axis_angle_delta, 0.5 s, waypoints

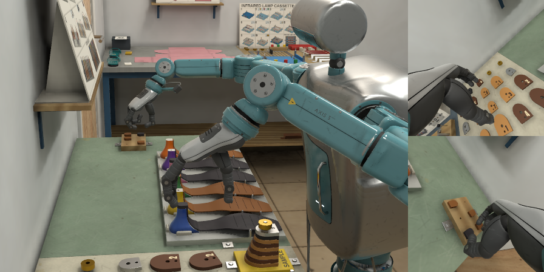R 603 -519 40, 0 0 -100, 91 42 0, 16, tips 18 25 107, 17 69 108, 6 43 74. L 499 379 207, 0 0 -100, -100 -1 0, 80, tips 15 1 125, 24 -94 125, 7 -94 125. Base. Camera 597 1209 602, -12 -94 -32, -99 12 2

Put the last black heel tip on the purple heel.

right position: 0.0 0.1 -2.7; gripper: 1.5; thumb: 0.0 0.0 0.0; index: 0.0 0.0 0.0; middle: 0.0 0.0 0.0
left position: 0.0 0.0 0.0; gripper: 7.9; thumb: 0.0 0.0 0.0; index: 0.0 0.0 0.0; middle: 0.0 0.0 0.0
base: 0.0 0.0 0.0
